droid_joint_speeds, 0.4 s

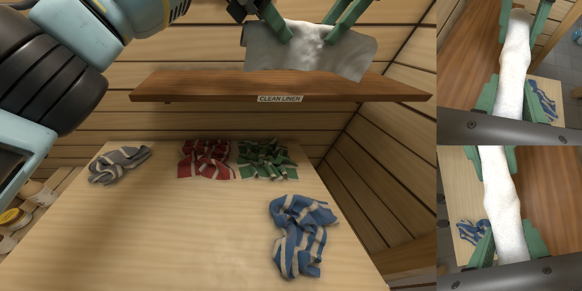R joints 147 26 -71 45 -68 115 -54, 586 -221 1231, 0 43 -90, 100 0 0, 39. L joints 140 -6 -60 37 -67 83 -38, 587 -130 1233, 0 -77 -64, -100 1 0, 31. Torso joints 355. Base. Head 0 42. Camera 216 0 1263, 74 0 -67, 0 -100 0

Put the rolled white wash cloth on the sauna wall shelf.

[0.00, -0.01, 0.00, -0.02, 0.00, 0.00, -0.01, 0.68, 0.00, -0.02, 0.00, -0.04, 0.00, 0.01, -0.02, 0.75, 0.000, 0.004, -0.004, 0.000, 0.00, 0.00]
